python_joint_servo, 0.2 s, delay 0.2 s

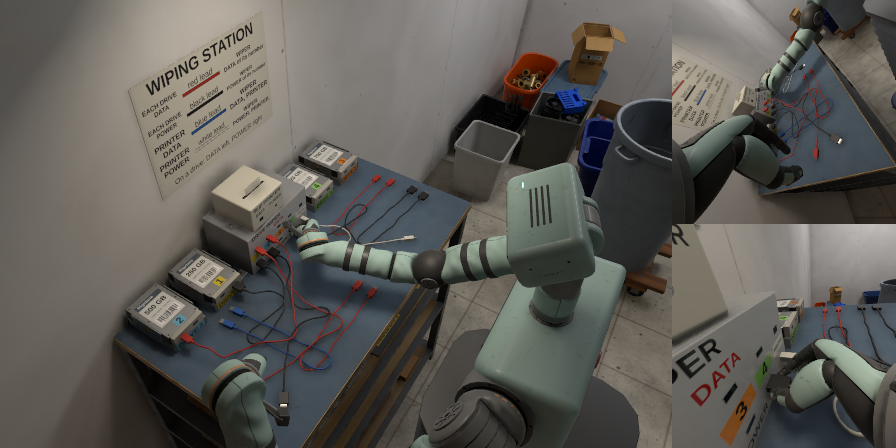R joints 55 -3 -1 46 -25 -85 165, 700 -191 39, 79 -2 -62, -8 -99 -6, 6, tips 10 27 103, 13 54 105, 5 38 53. L joints 33 51 16 116 135 -136 22, 417 314 232, 15 8 -99, -42 91 0, 11, tips 13 -23 104, 13 -56 105, 5 -37 62. Torso joints 289. Base. Camera 36 626 1132, 38 -59 -71, -84 -54 0
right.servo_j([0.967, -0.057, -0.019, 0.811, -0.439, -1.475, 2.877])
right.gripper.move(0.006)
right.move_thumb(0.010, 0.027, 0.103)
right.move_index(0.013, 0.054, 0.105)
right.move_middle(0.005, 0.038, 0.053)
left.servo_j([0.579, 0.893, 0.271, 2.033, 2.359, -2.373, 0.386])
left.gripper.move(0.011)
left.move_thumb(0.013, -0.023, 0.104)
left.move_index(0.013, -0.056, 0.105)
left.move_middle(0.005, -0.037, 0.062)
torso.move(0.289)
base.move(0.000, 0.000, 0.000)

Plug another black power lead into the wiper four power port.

right.servo_j([0.953, -0.048, -0.054, 0.827, -0.429, -1.473, 2.875])
right.gripper.move(0.000)
right.move_thumb(0.015, 0.062, 0.084)
right.move_index(0.021, 0.018, 0.084)
left.servo_j([0.577, 0.897, 0.275, 2.036, 2.363, -2.372, 0.387])
left.move_index(0.012, -0.056, 0.105)
